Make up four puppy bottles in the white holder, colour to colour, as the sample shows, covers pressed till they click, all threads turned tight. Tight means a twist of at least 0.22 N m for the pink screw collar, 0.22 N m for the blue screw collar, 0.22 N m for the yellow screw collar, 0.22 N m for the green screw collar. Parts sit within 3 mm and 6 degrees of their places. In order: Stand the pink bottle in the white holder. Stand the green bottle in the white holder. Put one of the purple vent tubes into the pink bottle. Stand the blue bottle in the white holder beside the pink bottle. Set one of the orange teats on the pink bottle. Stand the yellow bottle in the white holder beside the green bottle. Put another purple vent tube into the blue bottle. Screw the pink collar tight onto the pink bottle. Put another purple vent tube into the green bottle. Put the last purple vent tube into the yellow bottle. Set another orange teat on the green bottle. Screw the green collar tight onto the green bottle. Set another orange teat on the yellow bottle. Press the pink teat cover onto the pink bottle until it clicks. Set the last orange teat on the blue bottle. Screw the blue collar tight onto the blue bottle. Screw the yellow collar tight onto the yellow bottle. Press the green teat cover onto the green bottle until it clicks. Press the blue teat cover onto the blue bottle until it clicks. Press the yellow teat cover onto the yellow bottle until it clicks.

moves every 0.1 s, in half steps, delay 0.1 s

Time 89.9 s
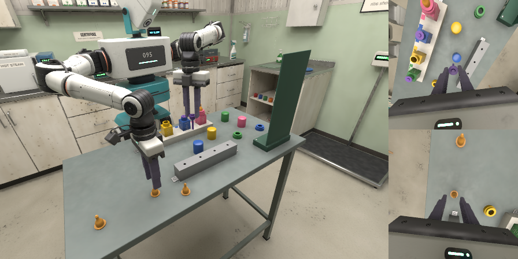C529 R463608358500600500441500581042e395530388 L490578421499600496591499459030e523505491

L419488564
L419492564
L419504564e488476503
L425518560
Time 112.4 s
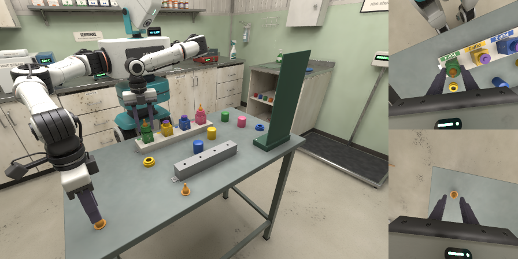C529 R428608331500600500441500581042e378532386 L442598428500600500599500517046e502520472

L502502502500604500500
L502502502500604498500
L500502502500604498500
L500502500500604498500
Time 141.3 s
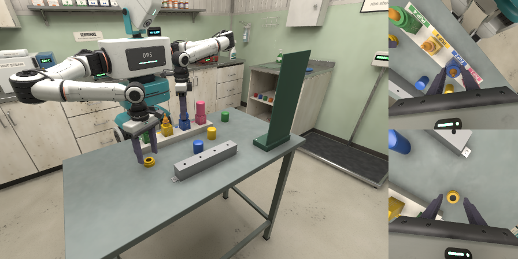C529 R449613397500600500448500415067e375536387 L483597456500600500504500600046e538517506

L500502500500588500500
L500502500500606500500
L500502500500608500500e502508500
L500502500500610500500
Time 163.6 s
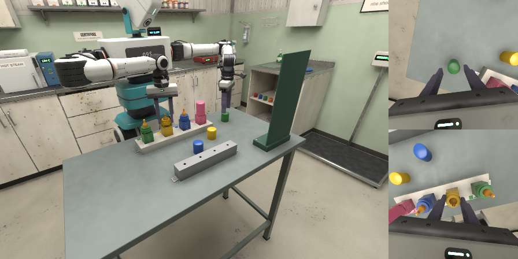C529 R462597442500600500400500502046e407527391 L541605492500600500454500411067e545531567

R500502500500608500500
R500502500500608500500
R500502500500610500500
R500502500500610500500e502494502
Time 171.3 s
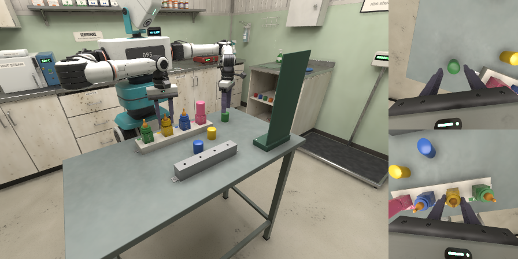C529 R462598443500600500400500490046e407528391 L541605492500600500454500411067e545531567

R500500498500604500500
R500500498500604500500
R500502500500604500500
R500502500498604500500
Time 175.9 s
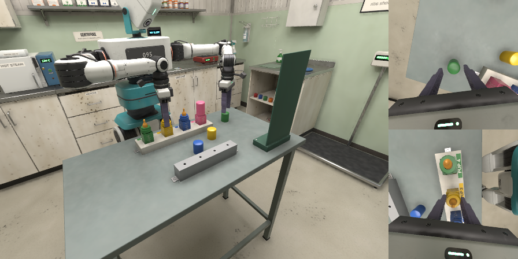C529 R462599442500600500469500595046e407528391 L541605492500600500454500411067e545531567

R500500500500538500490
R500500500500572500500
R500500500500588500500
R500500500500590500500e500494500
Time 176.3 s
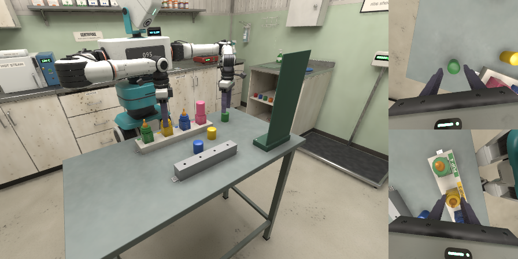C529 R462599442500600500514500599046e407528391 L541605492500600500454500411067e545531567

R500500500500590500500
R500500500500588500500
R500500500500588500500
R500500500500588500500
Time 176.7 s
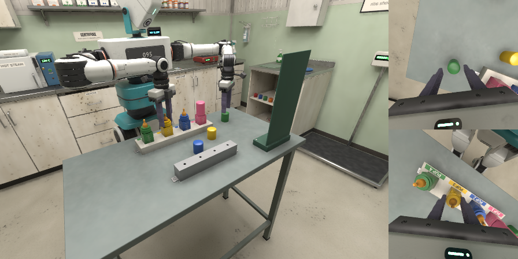C529 R462599442500600500566500575046e407527391 L541605492500600500454500411067e545531567

R500500500500576500500
R500500500500560500500
R500500500500544500500
R500500500500534500500
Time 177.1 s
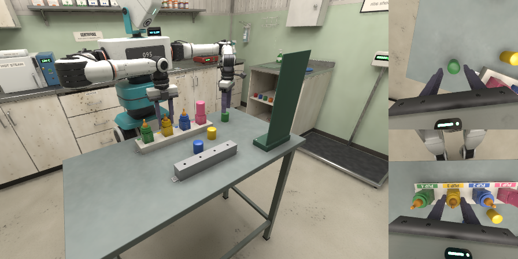C529 R462599443500600500594500534046e407528391 L541605492500600500454500411067e545531567

R500500500500496500500
R500500500500486500500
R500500500
hold
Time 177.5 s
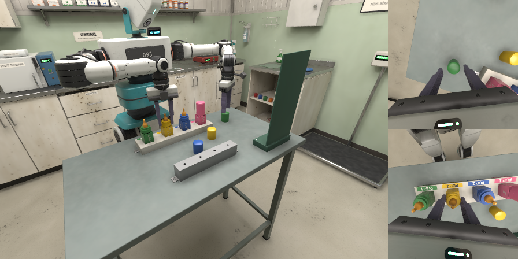C529 R462599443500600500595500532046e407528391 L541605492500600500454500411067e545531567

hold
L498512500
L496524500
L496534500
L498538498
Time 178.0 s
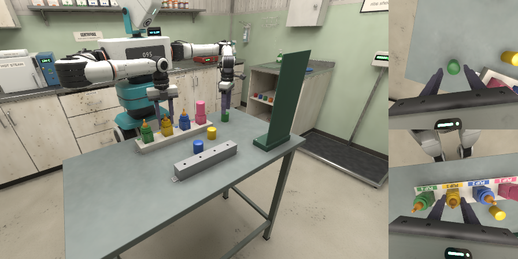C529 R462599443500600500595500533046e407528391 L540608492500600500454500411067e545532566

L500536500
L500528500
L500516500
hold
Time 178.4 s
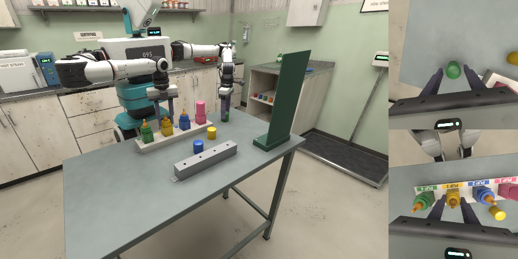C529 R462599443500600500595500533046e407528391 L540616492500600500454500411067e545534565

hold
R500500500500500500520 L500500500500500500460
L500500500500500500460
L500500500500500500460
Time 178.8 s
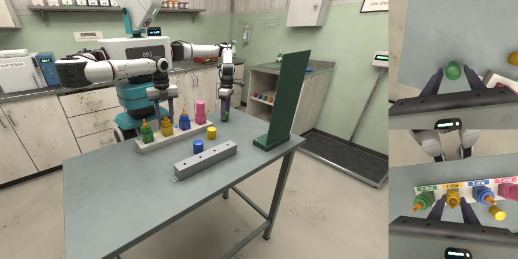C529 R462599443500600500595500533046e407528391 L540616492500600500454500411054e545534565

L500500502500500500460
L500500502500500500490
L500500500500500500490
L500500500500500500490
L500500500500500500490
hold
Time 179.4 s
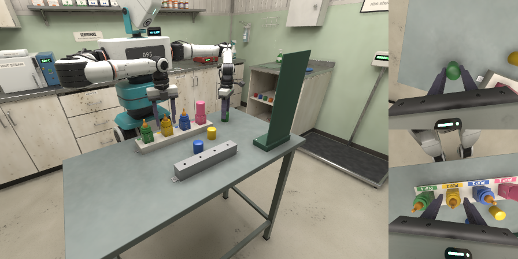C529 R462599443500600500595500533066e407528391 L540616492500600500454500411042e545534566

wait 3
R500470500 L500468498
R500436500500500500540 L498434498
R494414492500500500540 L490410494
R485412481500498500540 L481402489
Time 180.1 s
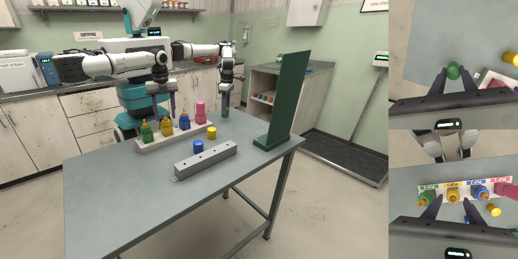C529 R461585441500600500594500533066e406522391 L539601491500600499455500411042e545531566

R468432458500498500540 L471402479e507470472
R451460436500498502540 L459408472e508462462
R440488423500498502540 L446416465e510464449
R438506419500498500526 L436426461
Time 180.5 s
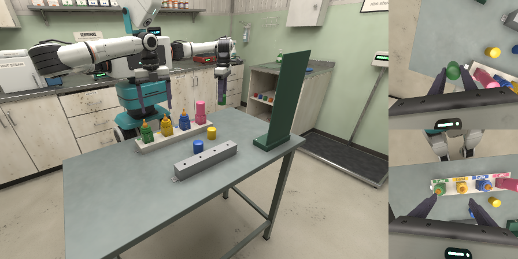C529 R452578430500600500594500534121e390519388 L531583486501600500455500411042e547524559

R440518419 L428440455
R438528421 L421452450
R440532419498498502500 L417462446
R440532421 L415470444e489464408
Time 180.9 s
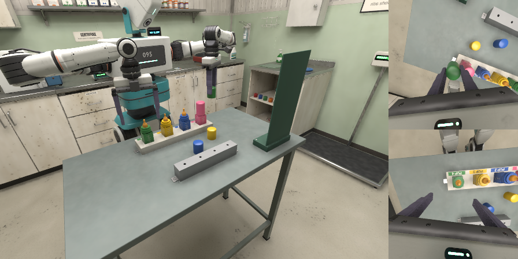C529 R439583412500600500594500535128e369525387 L514572475501600500454501411042e548517541

R440532421 L413478444e481464407
R440532421500498500500 L411486444e475472405
R440532421 L409492442e469478405
R440532423 L411496442e461480406
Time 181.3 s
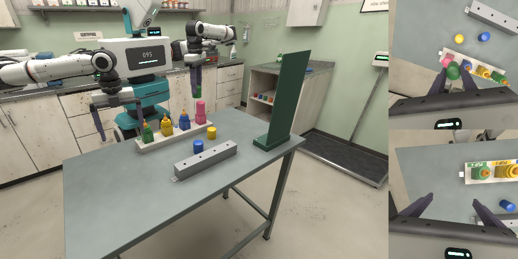C529 R424591392500600501593500537128e351529392 L492568461501600501455501411042e542510520

R440532423498498500500 L411498442e455484408
R442532425 L411498442e450484412
R453526436 L409500442e442486417
R468518456 L409502442e436490421
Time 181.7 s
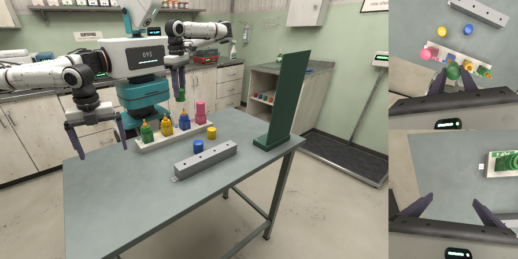C529 R414596379500600501593500537128e341531397 L475568450501600501455501411042e531506499

R483508477 L411504444e432494425
L411508444e429498431
L413518444e425504436
L415530446
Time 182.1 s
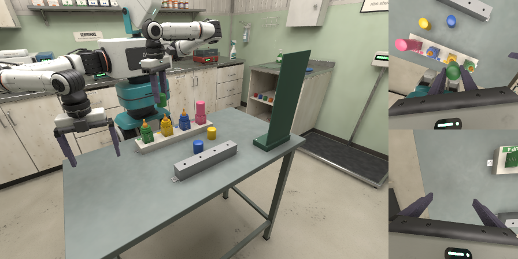C529 R412598376500600500593500537128e340531397 L456570438501600501455501411042e514506483

L426548452
L438564459
L463564474
L481554489
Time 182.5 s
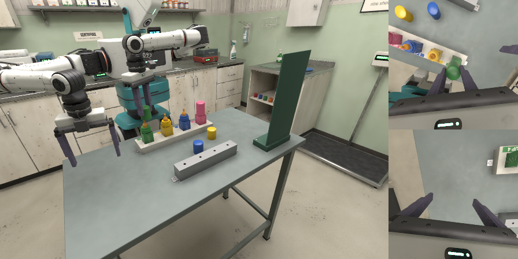C529 R412598376500600500593500537128e340531397 L442582429501600501455501411042e502512474

L496534496
L502516498
hold
hold
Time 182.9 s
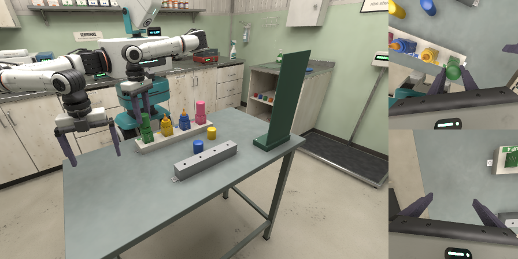C529 R412597376500600500593500537128e340531397 L442587428500600500454500411044e501514473

hold
L500500502
hold
L500500500
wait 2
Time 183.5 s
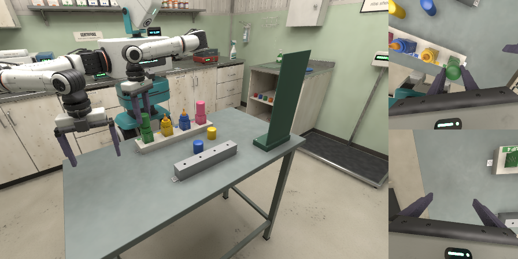C529 R412597376500600500593500537128e340531397 L442587429500600500455500411045e502514473

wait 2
L500502500500504500500
L500506500500516500500
L500510500500530500500
L500508500500536500500
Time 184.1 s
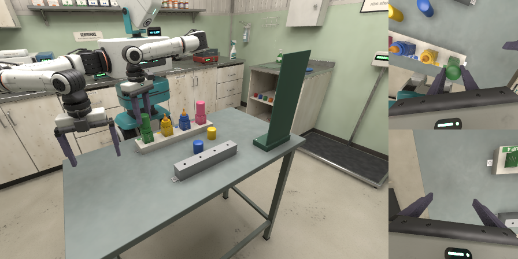C529 R412597376500600500593500537128e340531397 L442588429500600500444500417045e502515473

L500506500500534500500
L500504500500522500500
hold
hold
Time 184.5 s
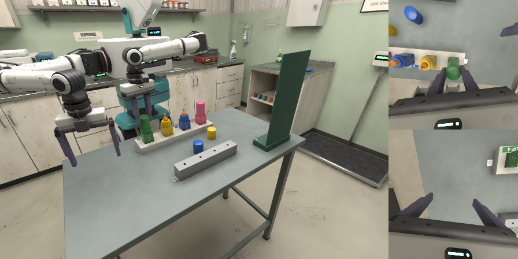C529 R412597376500600500593500537128e340531397 L442589429500600500431500428045e502517473

L500506500
L500514500
L500516500
L500516500
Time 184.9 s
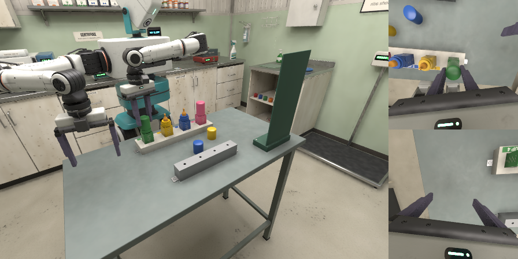C529 R412597376500600500593500537128e340531397 L442590429500600500431500427045e502517473

L500520500
hold
R500502498 L500520500
hold
hold
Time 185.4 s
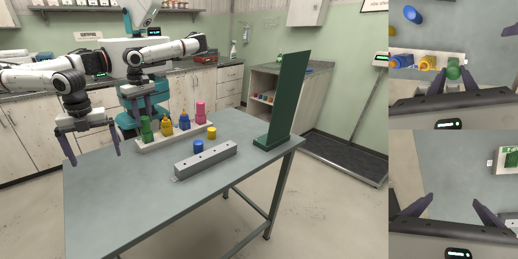C529 R412597376500600500593500537128e340531397 L442590429500600500431500427045e502517473

L500512500
L500504500
L500500500
L500498500500500500522
hold
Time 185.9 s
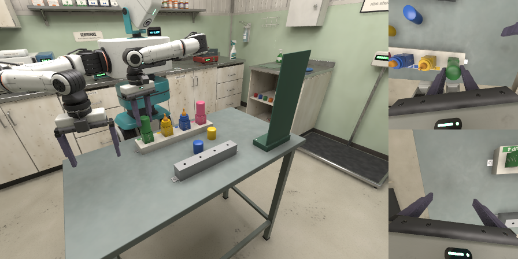C529 R412598376500600500593500537128e340531397 L442590429500600500431500427045e502517473

hold
L500498500
hold
hold
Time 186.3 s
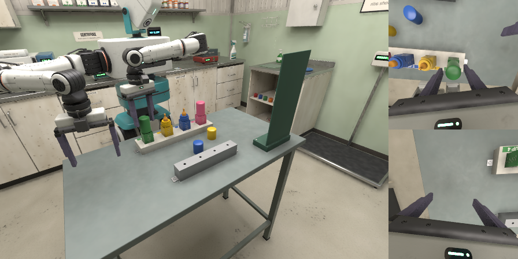C529 R412597376500600500593500537128e340531397 L442590429500600500431500427067e502517473

L500496500
L500470500
L506444498
L524438495
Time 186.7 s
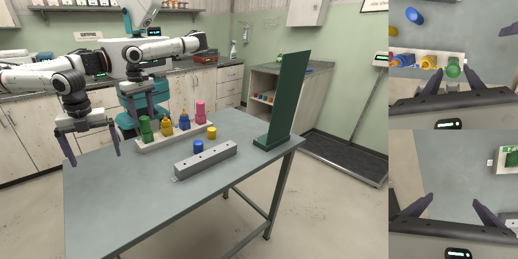C529 R412598376500600500593500537128e340531397 L442584428500600500431500427067e502514474

L546448492
L569480485
L587510482
L593534481
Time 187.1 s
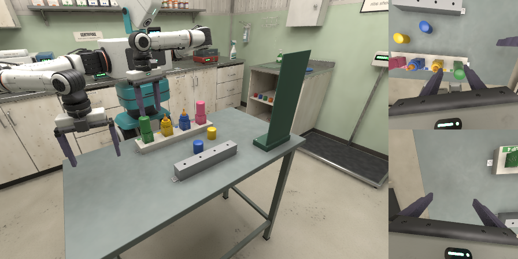C529 R412598376500600500593500537128e340531397 L456578426500600500431500427067e510513478

L589544482
L585550482
L585552482
L585552482
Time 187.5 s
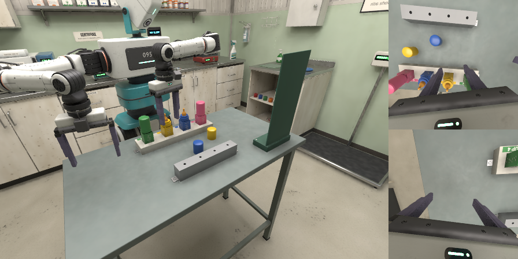C529 R412598376500600500593500537128e340531397 L475589422500600500431500427067e519519483

L583552482
L583552482
L581550484
L565542487
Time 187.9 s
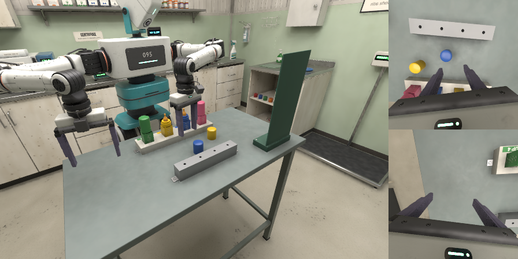C529 R412598376500600500593500537128e340531397 L494600418500600500431500427067e524526486

L546530490
L524516495
L508508498
L500504500
